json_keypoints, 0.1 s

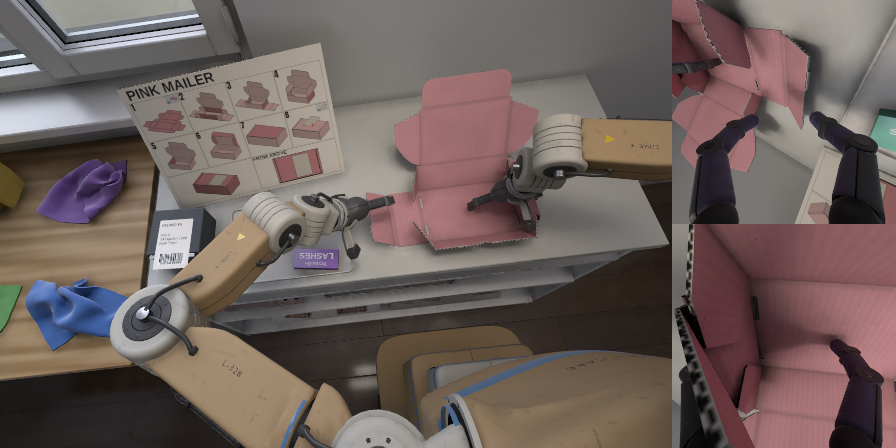R 451 -61 784, 21 -9 -97, 0 100 -9, 110, tips 0 -64 146, 0 63 146. L 450 230 840, 39 -52 -76, 2 83 -56, 60, tips 0 39 146, 0 -38 147. Base. Camera 107 282 1559, 40 4 -91, -9 -99 -8
{"right": {"points": [426.4, -49.7, 901.1, 451.2, -125.8, 790.4, 451.3, 4.0, 778.0], "thumb": [0.0, -63.7, 146.1], "index": [0.0, 63.2, 146.4]}, "left": {"points": [403.1, 292.8, 931.2, 450.3, 263.5, 817.6, 448.9, 197.2, 862.2], "thumb": [0.0, 38.6, 146.4], "index": [0.0, -38.0, 146.7]}, "base": [0.0, 0.0, 0.000]}

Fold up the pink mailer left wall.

{"right": {"points": [425.7, -50.7, 890.1, 450.7, -117.2, 777.6, 450.3, -2.5, 768.5], "thumb": [0.0, -56.7, 148.1], "index": [0.0, 62.2, 146.8]}, "left": {"points": [414.0, 308.5, 911.7, 450.6, 265.4, 797.4, 449.5, 200.3, 854.3], "thumb": [0.0, 41.9, 146.4], "index": [0.0, -41.3, 146.7]}, "base": [0.0, 0.1, 0.000]}
